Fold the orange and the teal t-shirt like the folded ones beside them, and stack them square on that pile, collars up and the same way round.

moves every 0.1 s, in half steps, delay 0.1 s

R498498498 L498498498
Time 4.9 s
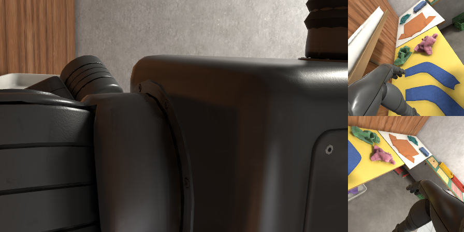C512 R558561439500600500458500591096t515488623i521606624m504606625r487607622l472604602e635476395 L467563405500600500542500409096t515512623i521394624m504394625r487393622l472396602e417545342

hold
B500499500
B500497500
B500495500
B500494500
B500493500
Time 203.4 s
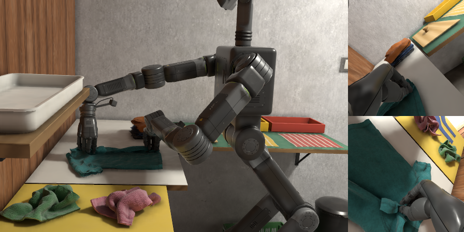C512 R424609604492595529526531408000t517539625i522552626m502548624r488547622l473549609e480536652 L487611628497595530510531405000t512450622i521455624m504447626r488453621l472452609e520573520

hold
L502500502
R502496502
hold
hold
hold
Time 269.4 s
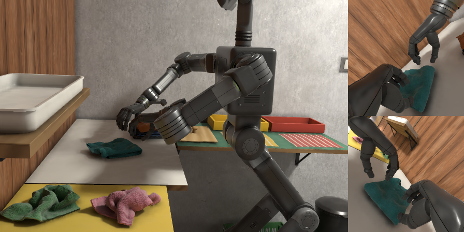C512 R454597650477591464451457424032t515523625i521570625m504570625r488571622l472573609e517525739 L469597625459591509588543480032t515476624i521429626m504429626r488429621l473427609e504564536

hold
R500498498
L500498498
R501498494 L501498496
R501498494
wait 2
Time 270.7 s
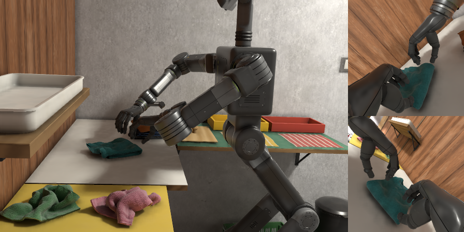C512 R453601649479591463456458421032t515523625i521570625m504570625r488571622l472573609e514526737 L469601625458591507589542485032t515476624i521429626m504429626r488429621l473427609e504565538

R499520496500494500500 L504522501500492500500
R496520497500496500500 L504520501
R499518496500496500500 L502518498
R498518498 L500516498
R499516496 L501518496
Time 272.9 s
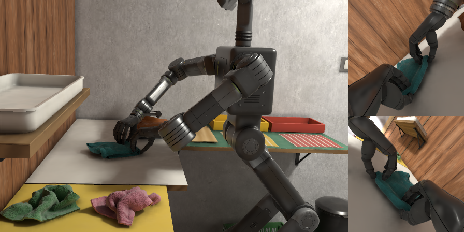C512 R451612647481591462459458419015t515532625i521563625m504561626r488559622l472562609e509533732 L468612624458591505590542489015t515469624i521439626m504440626r488439622l472438609e508570540

R500500498t500505500i500495500m500494500r500494500l500494500 L500502498t500495500m500506500r500505500l500505500
R500500498t499506500i500494500m500494500r500495500l501494500 Lt499495500i500506500m500506500r500505500l500505500
R500502498t499506499i500494499m500493499r500494500l501494500 Lt499494500i500508499m500507499r500505500l500505500
R500502498t499508499i500493499m500492499r500493499l500494500 L500500498t499493500i500508499m500508499r500505500l500505500
Rt500504499i500492499m500492498l500495500 Lt499494499i500509498m500509498r500505500l500505500
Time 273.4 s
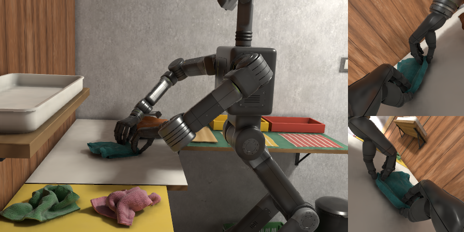C512 R451612647481591462459458419007t515535626i521558626m504555627r487552623l473553610e509533732 L468612624458591505590542489006t516466626i521444627m504445627r488447622l472445609e508571540

R500502500m500497498 Lt500488496i499509497m501507497r500506500l500505500
Rt500512497i499494498m501494497 Lt502473490i498517494m501511495r500504500
Rt502527491i498488495m501491496 Lt504461482i497523490m502514492
Rt503538483i498482491m501487494 Lt504460480i497525489m502515492
Rt504540480i498479490m501486493 Lt504460480
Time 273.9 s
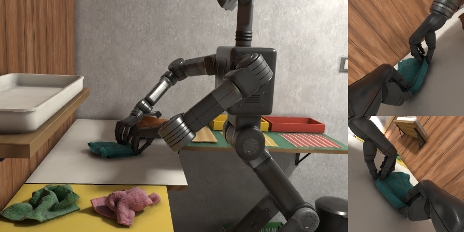C512 R451612647481591462459457419003t516537626i521556626m503554627r487549622l472549610e509533732 L468612624458591505590542490003t516464626i522447627m506446628r488453622l472451609e508570540

hold
Rm503486493
hold
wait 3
R498490498 L501490496
R496478497 L497478493
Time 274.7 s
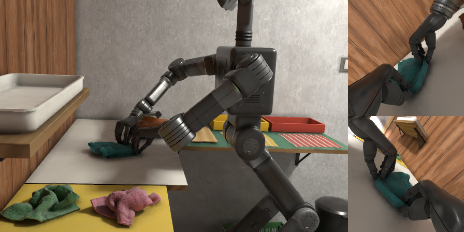C512 R451612647481591462459458419001t517538625i525555626m501553627r487549622l472549610e509533732 L468612624458591505590542490002t517464626i522447626m509447627r488453622l472451609e508570540

R495470495 L495470493
R495468495t503538480 L495468493
R495466493m504486493 L497466495e488482496
R497466495 L497466495e486482498
R497466495 L497466495e488484496
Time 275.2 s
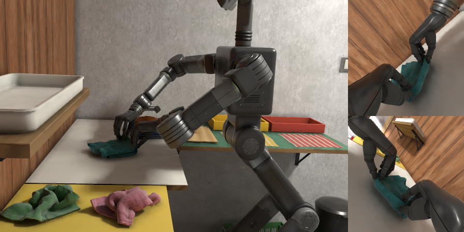C512 R449605646481591462459458419000t518539625i525555626m501553627r487547621l472549610e508528732 L467604623458591505590542489002t517464626i522448626m509447627r488453622l472451609e506568538

R497468495 L497468495e490488497
R495466493 L497468495e492486497
R495468495 L497470493
R499480496
L501492496
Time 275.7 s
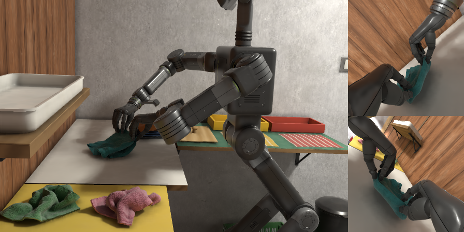C512 R448597645481591462459458419000t518539625i525555626m501552627r487547621l472549610e507522732 L465597622458591505590542489002t517464626i522448626m509447627r488453622l472451609e504564537

R502498498
hold
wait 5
R495478493 L495478493
R486458488 L486458488
R480446483 L480448483
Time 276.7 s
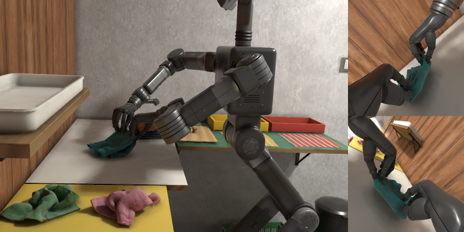C512 R447596645481591462459458419000t518539625i525555626m501552627r487547621l472549610e507520732 L465596622458591505590542489002t517464626i522448626m509447627r488453622l472451609e503563537

R480448485 L480448483e484468485
R482448485 L482448483e484468487
R480448485 L482448485e486470488
R480448483 L480450485e490472486
R478448485 L480450485e490472486
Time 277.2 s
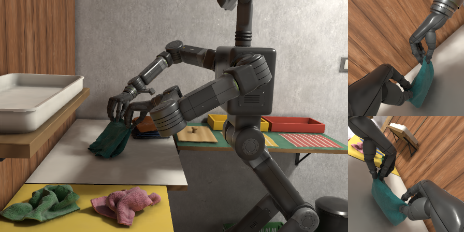C512 R442583641481591462459458419000t518539625i525555626m501552627r487547621l472549610e503510728 L460583618458591505590542489002t517464626i522448626m509447628r488453622l472451609e500556533

R478450483 L480450483e490472486
R479450481 L479450481e492472487
R477448480 L477448480e492470487
R475448480500498502500 L479450481500498500500e492470489
R475452480500496500500 L478452483500496500500
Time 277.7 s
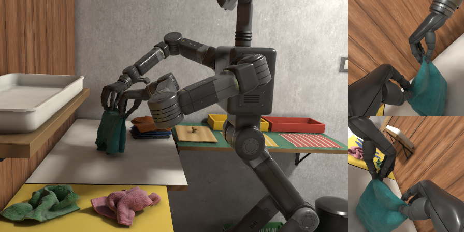C512 R436570637481591462459458419000t518539625i525555626m501552627r487547621l472549610e500499723 L453570614458591505590542489002t517464626i522448626m509447628r488453622l472451609e498549529

R474452482500496500500 L478452485
R476454484e489474476 L478454487500496502500
R477456488500496502500e493484483 L479456489500496502500
R477458492500496502500e494490487 L481460493500496500500
R476462496500496500500e492494487 L482462497500496500500
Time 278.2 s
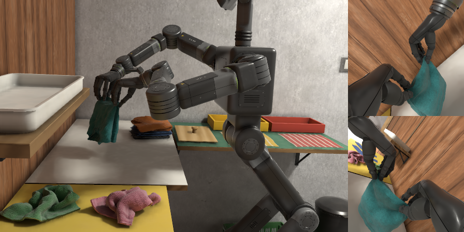C512 R429559633482590461462457418000t518539625i525555626m501552627r487547621l472549610e498492716 L447559610458591504590542492002t516464626i522448626m509447628r488453622l472451609e496542528

R476462496500494500500e492498489 L482462499500494500500
R478466497500494500500e490502488 L482464499500494500500
R478468499502494500500e490504488 L484468500500494500500
R478466499502494500500e489508490 L484468500500494502500
R478468499500492500500e487512490 L485468504500492502500
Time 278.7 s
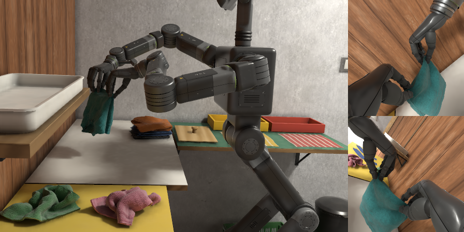C512 R423551632484591461466458416000t518539625i525555626m501552627r487547621l472549610e496491713 L442550610458591501591542496002t516464626i522448626m509447628r488453622l472451609e493537531

R480470499500492500500e486512488 L485470506500492500500
R480474501500492502500 L487472508500492500500
R480476501500492502500 L489478508500492500500
R488484500 L493484505
R496490497500498500500
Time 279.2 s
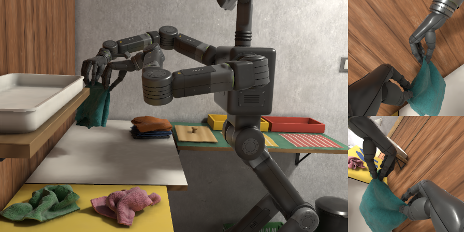C512 R417544632487591460472458414000t518539625i525555626m501552627r487547621l472549610e493494710 L438544612458591498591542503002t516464626i522448626m509447628r488453622l472451609e491532537

R503496496t502538480 L503496496
hold
hold
hold
R502498500
R504498501
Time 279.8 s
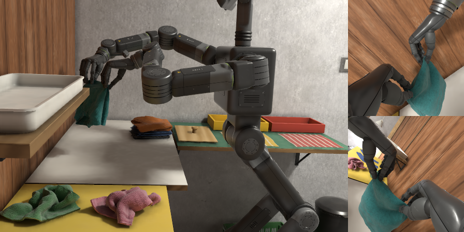C512 R416543632487591459473458414000t518539625i525555626m501552627r487547621l472549610e492494709 L437543612458591498591542503002t516464626i522448626m509447628r488453622l472451609e491532538

hold
hold
hold
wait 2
B500500497
B500500487
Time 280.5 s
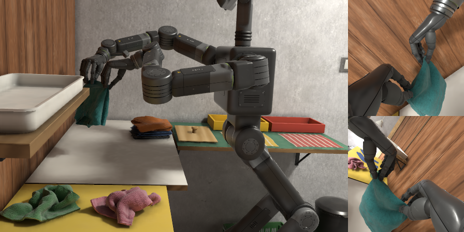C512 R416543632487591459472458414000t518539625i525555626m501552627r487547621l472549610e492494710 L437543612458591498591542503002t516464626i522448626m509447628r488453622l472451609e491532538

B500500473
B500500459
B500500448
B500500439
B500500432
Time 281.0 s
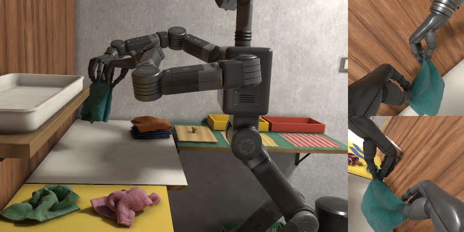C512 R421543654482591462461458418000t518539625i525555626m501552627r487547621l472549610e504494718 L438543631458591504590542490002t516464626i522448626m509447628r488453622l472451609e482532547

Ri494479491 B500500429
B500500428
B500500429
Rt503538480i496478490 B500500433
B500500441
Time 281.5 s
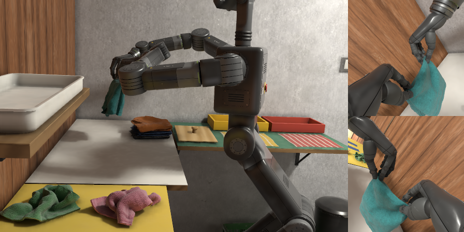C512 R437543692472590468440457432000t516539625i522555627m501552627r487547621l472549610e535494731 L448543665461591515584542466002t517464626i522448626m509447628r488453622l472451609e468532573

B500500450
B500500462
B500500476
Rm504486493 B500500490
hold
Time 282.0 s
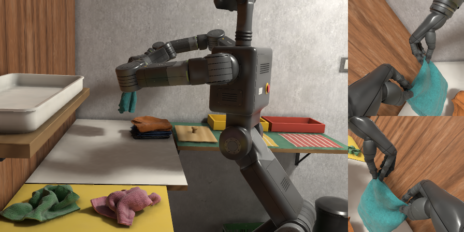C512 R450543711467590472431457442000t517539625i523555626m501552627r487547621l472549610e555494735 L457543682463591521578542454002t517464626i522448626m509447627r488453622l472451609e462532591

hold
B500500500
hold
hold
hold
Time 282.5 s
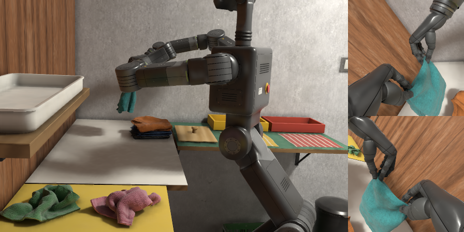C512 R450543711468591473431457442000t517539625i523555626m501552627r487547621l472549610e556494735 L457543682463591521578542454002t517464626i522448626m509447627r488453622l472451609e462532591

hold
hold
hold
hold
hold
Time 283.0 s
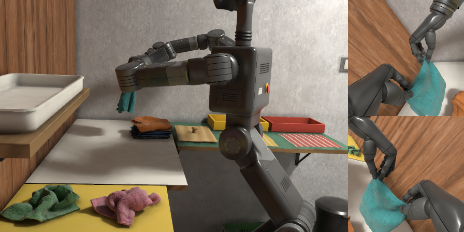C512 R450543711468591473431457442000t517539625i523555626m501552627r487547621l472549610e556494735 L457543682463591521578542454002t517464626i522448626m509447627r488453622l472451609e462532591

hold
hold
hold
hold
hold
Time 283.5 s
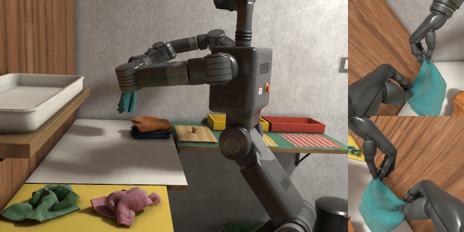C512 R450543711468591473431457442000t517539625i523555626m501552627r487547621l472549610e556494735 L457543682463591521578542454002t517464626i522448626m509447627r488453622l472451609e462532591

hold
hold
hold
hold
hold
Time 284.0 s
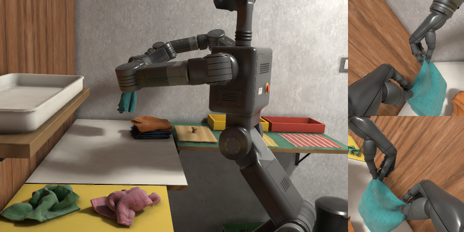C512 R450543711468591473431457442000t517539625i523555626m501552627r487547621l472549610e556494735 L457543682463591521578542454002t517464626i522448626m509447627r488453622l472451609e462532591

hold
hold
hold
hold
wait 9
R503504494 L503504496500498500500
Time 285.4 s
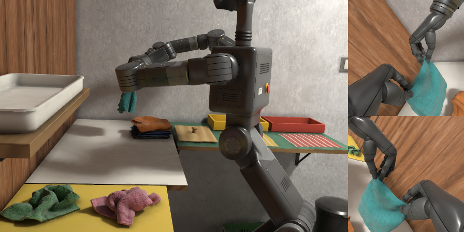C512 R450543711468591473431457442000t517539625i523555626m501552627r487547621l472549610e556494735 L457543682463591521578542454002t517464626i522448626m509447627r488453622l472451609e462532591

R503510494500498500500 L503512494
R505514495500496500500 L505516495500496500500
R505516495 L507516495
R507516495502498500500 L509516497
R509516495 L510518498
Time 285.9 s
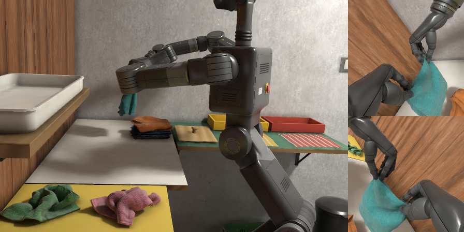C512 R451547710468591472432457440000t517539625i523555626m501552627r487547621l472549610e556495736 L458547682463591520579542456002t517464626i522448626m509447627r488453622l472451609e463534592

R512518498 L512518498
R516520498 L516520498
R520520501 L520520501
R522520501 L524520502
R524522502 L524522502500498500500
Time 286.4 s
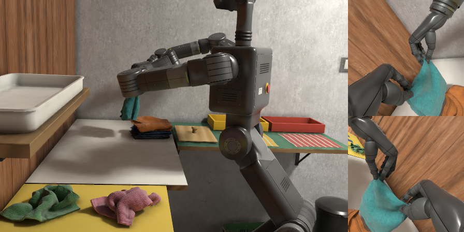C512 R454552710468591472432458440000t517539625i523555626m501552627r487547621l472549610e558498738 L461552683463591520579542456002t517464626i522448626m509447627r488453622l472451609e464537593

R524522502 L524522502
R524520502 L524520502
R524520502 L524520502e507508509
R524520502 L522520501e507508509
R524520502 L524520502e507510509
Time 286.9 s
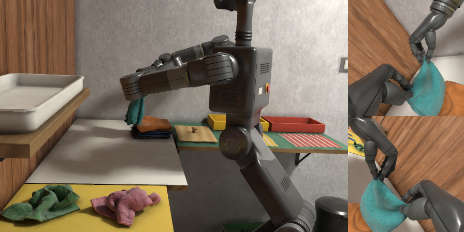C512 R460558712468591472432458440000t517539625i523555626m501552627r487547621l472549610e563501740 L467558684463591520580542457002t517464626i522448626m509447628r488453622l472451609e466541596

R524520504 L524522502
R524520504 L526520502
R524520504 L524520502
R526520502 L524520502
R526518502 L524518504
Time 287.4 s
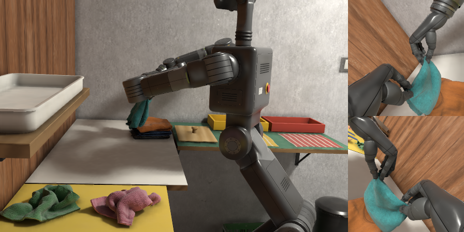C512 R466564713468591472432458440000t517539625i523555626m501552627r487547621l472549610e568504743 L473564685463591520580542457002t517464626i522448626m509447627r488453622l472451609e468544599

R526518504 L526520504
R526518502 L526520502
R526520502 L526520502
R526520504 L526520502
R526522504 L526522504
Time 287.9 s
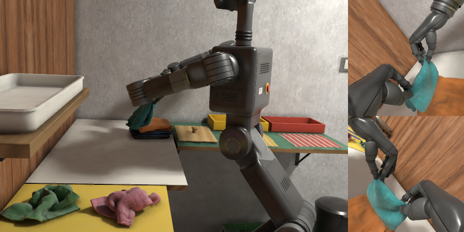C512 R473570715468591472432458440000t517539625i523555626m501552627r487547621l472549610e573507744 L480570687463591520580542457002t517464626i522448626m509447627r488453622l472451609e471548602

R524520504 L526520504
R524520504 L524520504e512508514
R524520504 L526522504e512508514
R526522504 L524522504e512510512
R526522504 L524522502
